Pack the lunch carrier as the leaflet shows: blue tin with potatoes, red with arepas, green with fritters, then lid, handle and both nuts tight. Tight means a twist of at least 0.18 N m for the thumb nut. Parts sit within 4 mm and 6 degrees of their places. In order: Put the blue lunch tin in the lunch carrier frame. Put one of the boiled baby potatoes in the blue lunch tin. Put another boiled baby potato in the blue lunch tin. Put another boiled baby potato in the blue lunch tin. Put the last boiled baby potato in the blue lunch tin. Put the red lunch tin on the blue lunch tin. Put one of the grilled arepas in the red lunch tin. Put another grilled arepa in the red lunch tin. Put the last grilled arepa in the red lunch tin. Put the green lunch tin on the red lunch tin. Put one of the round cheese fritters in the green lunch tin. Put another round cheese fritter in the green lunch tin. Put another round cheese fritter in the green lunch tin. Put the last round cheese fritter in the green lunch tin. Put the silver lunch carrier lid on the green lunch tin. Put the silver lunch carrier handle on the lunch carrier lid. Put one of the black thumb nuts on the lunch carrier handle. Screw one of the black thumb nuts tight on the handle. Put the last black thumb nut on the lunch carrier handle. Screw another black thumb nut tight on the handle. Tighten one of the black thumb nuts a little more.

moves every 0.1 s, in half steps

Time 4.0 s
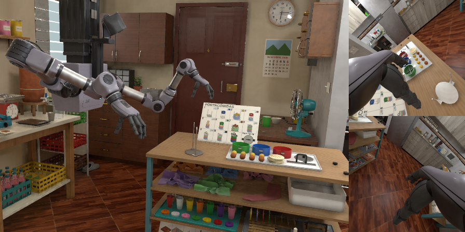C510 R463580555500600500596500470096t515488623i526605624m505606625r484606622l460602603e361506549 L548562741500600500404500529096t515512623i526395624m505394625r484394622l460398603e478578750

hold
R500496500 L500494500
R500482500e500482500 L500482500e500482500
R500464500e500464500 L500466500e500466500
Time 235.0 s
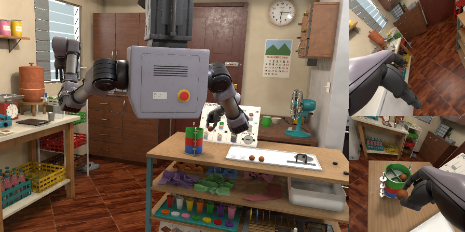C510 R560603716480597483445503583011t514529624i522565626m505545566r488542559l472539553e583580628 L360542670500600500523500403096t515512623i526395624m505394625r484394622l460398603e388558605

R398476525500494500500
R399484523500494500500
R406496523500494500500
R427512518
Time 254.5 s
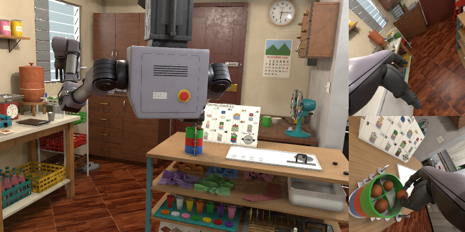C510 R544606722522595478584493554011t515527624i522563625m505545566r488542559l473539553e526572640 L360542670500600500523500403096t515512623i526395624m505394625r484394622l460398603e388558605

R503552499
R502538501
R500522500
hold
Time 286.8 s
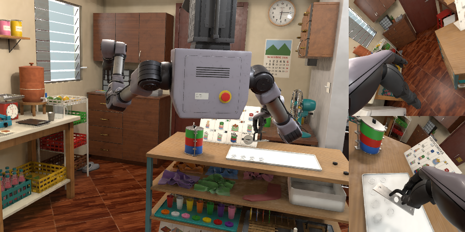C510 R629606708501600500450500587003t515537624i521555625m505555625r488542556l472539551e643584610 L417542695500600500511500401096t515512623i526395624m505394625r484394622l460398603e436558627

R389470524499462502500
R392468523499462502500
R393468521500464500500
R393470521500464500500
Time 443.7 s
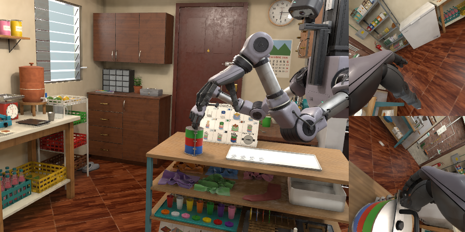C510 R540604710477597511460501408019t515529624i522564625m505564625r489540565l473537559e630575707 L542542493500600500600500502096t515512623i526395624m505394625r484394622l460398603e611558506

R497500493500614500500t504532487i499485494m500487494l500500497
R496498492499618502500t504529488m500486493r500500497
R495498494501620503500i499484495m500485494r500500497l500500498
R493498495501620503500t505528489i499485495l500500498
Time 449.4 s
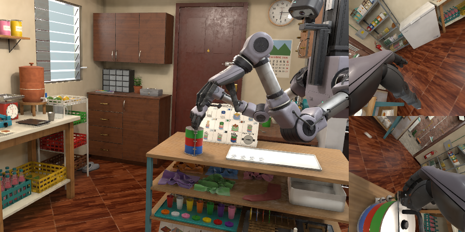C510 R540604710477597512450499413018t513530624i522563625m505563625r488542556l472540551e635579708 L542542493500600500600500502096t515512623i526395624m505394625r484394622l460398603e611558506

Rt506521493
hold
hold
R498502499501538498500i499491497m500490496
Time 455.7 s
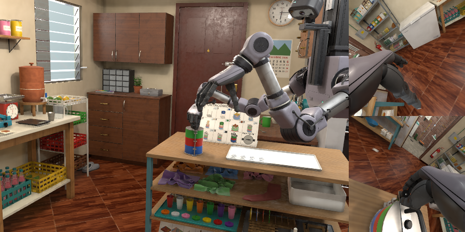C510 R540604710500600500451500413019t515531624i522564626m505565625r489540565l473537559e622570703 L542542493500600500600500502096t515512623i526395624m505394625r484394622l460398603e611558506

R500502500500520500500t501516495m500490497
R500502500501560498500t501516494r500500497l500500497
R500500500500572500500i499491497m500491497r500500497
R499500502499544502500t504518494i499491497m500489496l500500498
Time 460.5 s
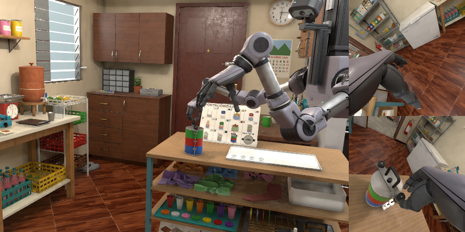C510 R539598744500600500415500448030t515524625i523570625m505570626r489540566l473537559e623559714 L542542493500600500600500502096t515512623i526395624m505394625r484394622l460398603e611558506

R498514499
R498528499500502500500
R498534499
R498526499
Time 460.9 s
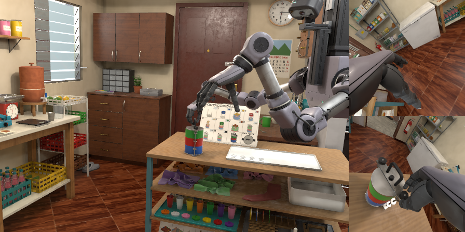C510 R538603744500600500414500449030t515524625i523570625m505570626r489540566l473537559e623561713 L542542493500600500600500502096t515512623i526395624m505394625r484394622l460398603e611558506

R498514499
hold
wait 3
Rt500503500i500498500m500497500
Rt500506500i500495500m500494500
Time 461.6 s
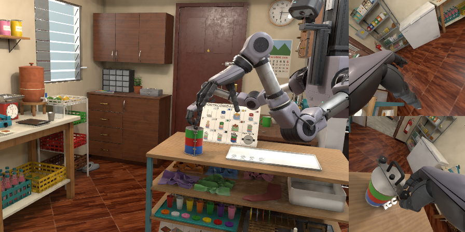C510 R538604743500600500414500449029t515525625i522570625m505569626r489540566l473537559e623561713 L542542493500600500600500502096t515512623i526395624m505394625r484394622l460398603e611558506

Rt500506500m500494500
Rt500501500i500495500m500494500
Rt500500499i500495500
Rt501511497i500497499m500496498r500500499
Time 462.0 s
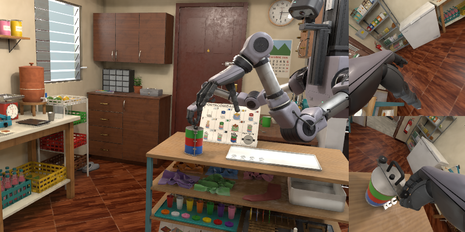C510 R538604743500600500414500449022t515526625i522564626m505563626r489540566l473537559e623561713 L542542493500600500600500502096t515512623i526395624m505394625r484394622l460398603e611558506

Rt502522494i500494498m500493496r500500497l500500498
Rt502527491i499491497m500490495
R500500500500506500500r500500497l500500497
R498500499501540498500t502524492i499490497m500489495r500500497
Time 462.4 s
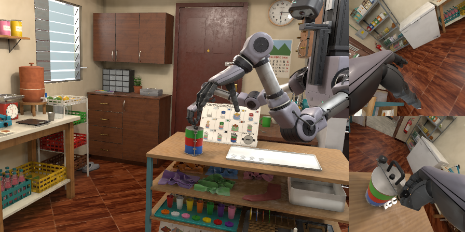C510 R538604744500600500413500450018t515530624i522563625m505563625r489540563l473538557e624562713 L542542493500600500600500502096t515512623i526395624m505394625r484394622l460398603e611558506

R498500499500574500500t502523493l500500498
R498498499501562503500t503522493i499491497r500500497l500500498
Rt503521493i499493497l500500498
Rt504517495i500494498m500491496r500501497l500501498
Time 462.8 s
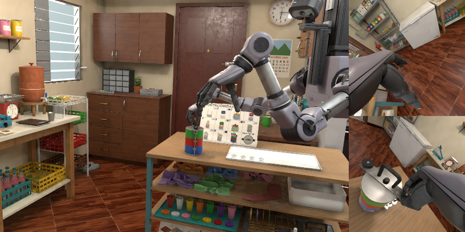C510 R538604743500600500401500484018t513530624i522562625m505563625r489540559l473538554e633570714 L542542493500600500600500502096t515512623i526395624m505394625r484394622l460398603e611558506

Rt504518494l500501498
Rt504519494m500490496l500501498
Rr500501499
Rt504520494i499493498l500501499
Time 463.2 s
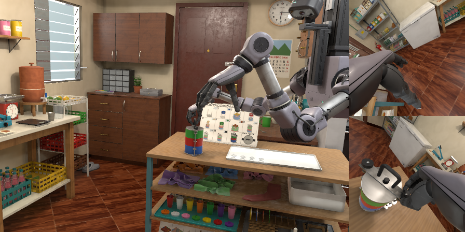C510 R538604743500600500401500484018t514530624i522563625m505563625r488541557l473539552e633570714 L542542493500600500600500502096t515512623i526395624m505394625r484394622l460398603e611558506

Rr500501499
hold
R498498499500502500500
hold
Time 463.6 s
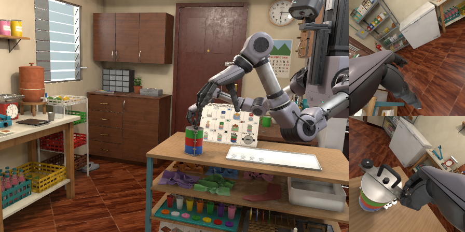C510 R538604743500600500401500484018t515530624i522563625m505563625r488542556l472539551e633570714 L542542493500600500600500502096t515512623i526395624m505394625r484394622l460398603e611558506

hold
R499500502500542500500
R497500501500578500500
R498500499502562501500
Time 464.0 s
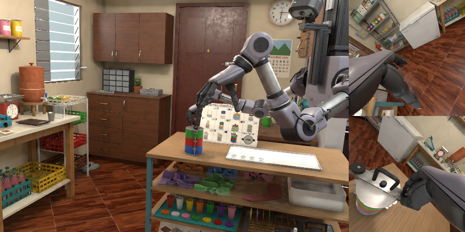C510 R538604743500600500401500511018t515530625i522563625m505563625r488542556l472539551e635574712 L542542493500600500600500502096t515512623i526395624m505394625r484394622l460398603e611558506

hold
R500498500500504500500
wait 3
Rt503518494r500501500l500501499
hold
hold
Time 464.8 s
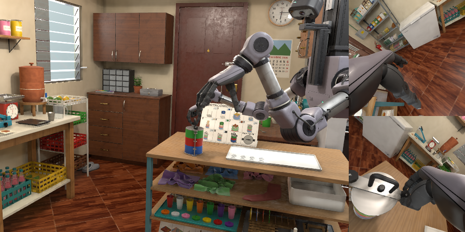C510 R538604743500600500402500522018t515530624i522563625m505563625r488543556l472540550e635576711 L542542493500600500600500502096t515512623i526395624m505394625r484394622l460398603e611558506

hold
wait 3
R499498502500544500500
R497498501500580500500
R498498499500564500500
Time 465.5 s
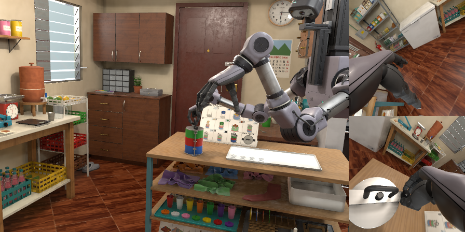C510 R538604743500600500415500553018t514530624i522563625m505564625r488543556l472540550e633579706 L542542493500600500600500502096t515512623i526395624m505394625r484394622l460398603e611558506

hold
hold
hold
Rt504519494
hold
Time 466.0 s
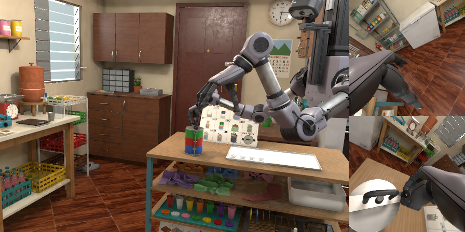C510 R538604743500600500418500557018t515530624i522563625m505564625r488543556l472540550e632580704 L542542493500600500600500502096t515512623i526395624m505394625r484394622l460398603e611558506

hold
hold
hold
R499498502500544500500
R499498502500580500500
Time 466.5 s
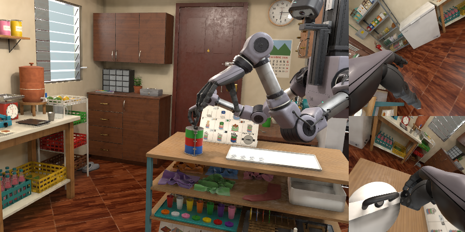C510 R538604743500600499430501572018t515530624i522563625m505564625r488543556l472540550e630580702 L542542493500600500600500502096t515512623i526395624m505394625r484394622l460398603e611558506

R498498499502562501500t502516495i500494498m500491496
R500498500503526499500t503518495m500490496
Rt504518494i499493498m500489495
Rt504519494m500488495
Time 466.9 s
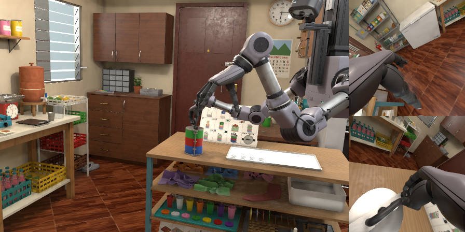C510 R538604743500600500445500584018t515531624i522563625m505564626r488543556l472540550e625580696 L542542493500600500600500502096t515512623i526395624m505394625r484394622l460398603e611558506

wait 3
Rt503518494
hold
hold
R500498500500498500500t501509498i500496499m500494498
Rt500500501i500499500m500499500
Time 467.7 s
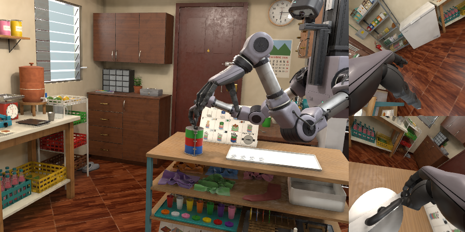C510 R538604743500600500444500583018t515530625i522563625m505564626r488543556l472540550e625580696 L542542493500600500600500502096t515512623i526395624m505394625r484394622l460398603e611558506

R502498501500498500500t500499500i500501500m500501500
R502498501500490500500
R502500501498452499500t500500499i500501499m500501499
R500500500498410499500t500499500i500501500
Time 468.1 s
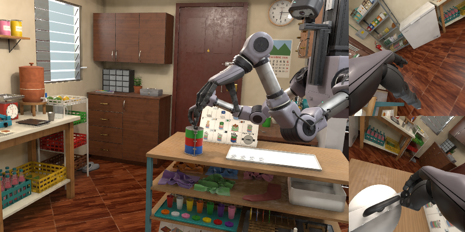C510 R538604743501600500427501568022t515528625i522565625m505566625r488543556l472540550e628580699 L542542493500600500600500502096t515512623i526395624m505394625r484394622l460398603e611558506

R502498501500386500500t500495500i500505500m500505500
R502498501499382502500t500495499i501506500r500498504l500499504
R501498498499382502500t500497500m500503500r500497506l500499505
R499496497498388503500t500499500i500501500r500497507l500499504
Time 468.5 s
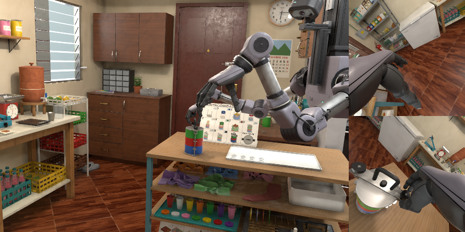C510 R538604743501600501400501491032t515523624i523571625m505570625r489540561l472539554e634573712 L542542493500600500600500502096t515512623i526395624m505394625r484394622l460398603e611558506

R499496497496408502500r500499506l500499504
R498498499497438501500l500499504
R499500502500450500500l500499504
R501502503500454500500r500500501l500499502
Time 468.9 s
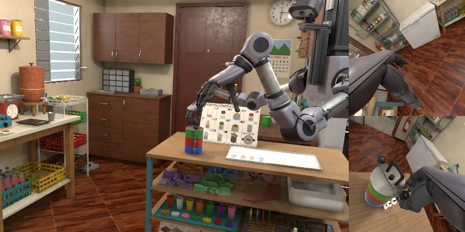C510 R538604744500600501415500447031t515523624i523570625m505570625r489540565l473538559e624562713 L542542493500600500600500502096t515512623i526395624m505394625r484394622l460398603e611558506

R501500503500456500500
R500500500500472500500
hold
hold
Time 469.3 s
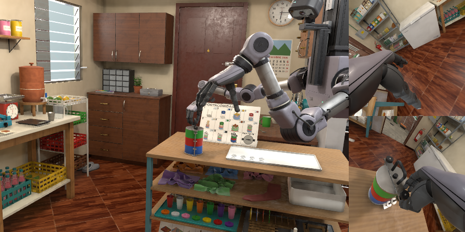C510 R538604744500600500425500433031t515523624i523570625m505570625r489540566l473538559e615551710 L542542493500600500600500502096t515512623i526395624m505394625r484394622l460398603e611558506

hold
R500498500500500500500t500502500m500498500
Rt500505500i500496500m500495500
R500500500t500505500i499493500m500495500
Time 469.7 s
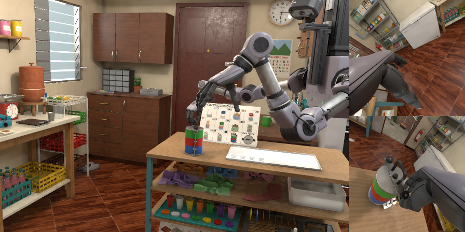C510 R538604744500600500425500433026t515526624i522568625m505567625r489540566l473538559e615551710 L542542493500600500600500502096t515512623i526395624m505394625r484394622l460398603e611558506

Rt500505500i500496500m500495500
Rt500499500i500496500m500495500
Rt500501500i500501500m500499500
Rt501514496i500495498m500495497r500500499l500500499
Rt502526491i499489496m500491495r500500497l500500497
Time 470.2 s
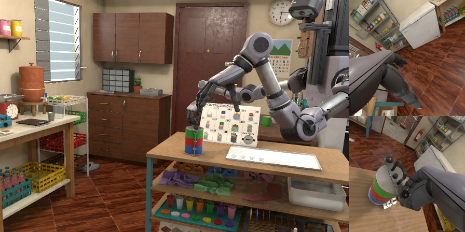C510 R538604744500600500425500433019t515529624i522563624m505563625r489540565l473538559e615551710 L542542493500600500600500502096t515512623i526395624m505394625r484394622l460398603e611558506

R500500500500504500500t502520494i499492498m500493497
R499500502500520500500t502520494i499492498m500492497r500500497l500500497
R499500502500536500500t502523492i499490497m500490496r500500497l500500498
R498500499500546500500t502524492l500500498
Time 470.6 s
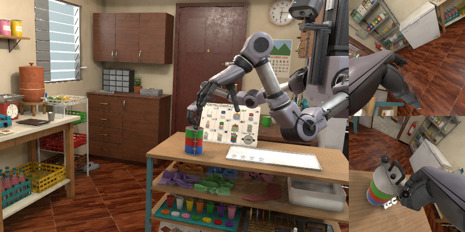C510 R538604744501600500415501447018t514530624i522562624m505563625r489540561l473538555e621559712 L542542493500600500600500502096t515512623i526395624m505394625r484394622l460398603e611558506

R498500499500548500500t503525491i499489497m500488495r500500497l500500498
R500500500499536502500t505527489i499489496l500501498
R499500502499518502500t506526490i499491497r500501497l500501498
Rt507525491m500488495l500501498
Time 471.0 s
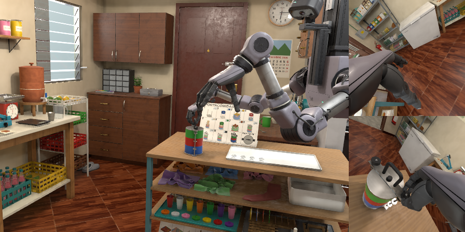C510 R538604743500600500406500466017t512530624i522561624m505563625r488541558l473538553e629567714 L542542493500600500600500502096t515512623i526395624m505394625r484394622l460398603e611558506

Rt507524492i499492497r500501498
Rt507523492m500489496r500501499l500501499
Ri499493498m500490496r500501499
Rt506522493r500502499l500501499
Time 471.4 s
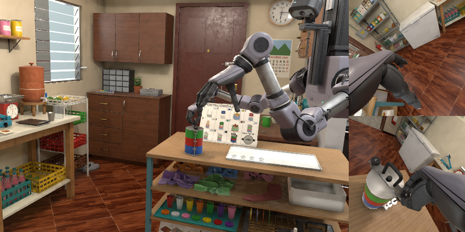C510 R538604743500600500406500466018t514530624i522562624m505563625r488542556l472539551e629566714 L542542493500600500600500502096t515512623i526395624m505394625r484394622l460398603e611558506

Rt506521493
hold
hold
R499500502500530500500
